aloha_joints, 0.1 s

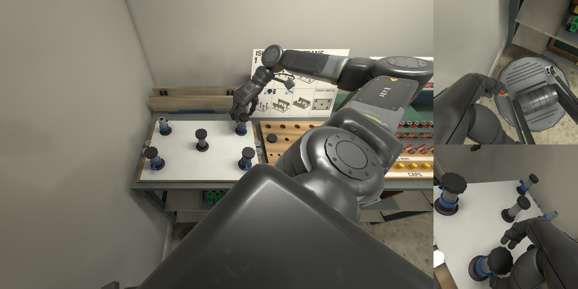R joints 99 98 -110 96 125 -72 -85, 296 -477 947, 0 0 -100, 28 96 0, 54, tips 15 12 124, 24 81 125, 6 81 125, -10 40 66, -21 39 59. L joints -34 10 -4 140 22 -102 28, 101 145 789, -61 -35 -71, -75 -2 66, 96, tips 15 12 123, 21 -106 124, 4 -106 125, -13 -107 122, -28 -104 102. Torso joints 336. Base. Head -46 54. Camera 45 -56 1417, 40 -42 -81, -72 -69 1
[-0.600, 0.173, -0.065, 2.436, 0.388, -1.782, 0.490, 1.00, 0.015, 0.012, 0.123, 0.021, -0.106, 0.124, 0.004, -0.106, 0.125, -0.013, -0.107, 0.122, -0.028, -0.104, 0.102, 1.725, 1.709, -1.919, 1.672, 2.183, -1.256, -1.492, 0.56, 0.015, 0.012, 0.124, 0.024, 0.081, 0.125, 0.006, 0.081, 0.125, -0.010, 0.040, 0.066, -0.021, 0.039, 0.059, 0.336, 0.000, 0.000, 0.000, -0.803, 0.942]

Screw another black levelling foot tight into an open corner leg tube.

[-0.602, 0.173, -0.065, 2.437, 0.388, -1.781, 0.489, 1.00, 0.015, 0.012, 0.123, 0.021, -0.106, 0.124, 0.004, -0.106, 0.125, -0.013, -0.107, 0.122, -0.028, -0.104, 0.102, 1.690, 1.534, -1.913, 1.533, 2.197, -1.544, -1.933, 0.57, 0.016, 0.012, 0.124, 0.024, 0.081, 0.125, 0.006, 0.081, 0.125, -0.010, 0.040, 0.066, -0.021, 0.039, 0.059, 0.336, 0.000, 0.000, 0.000, -0.801, 0.939]
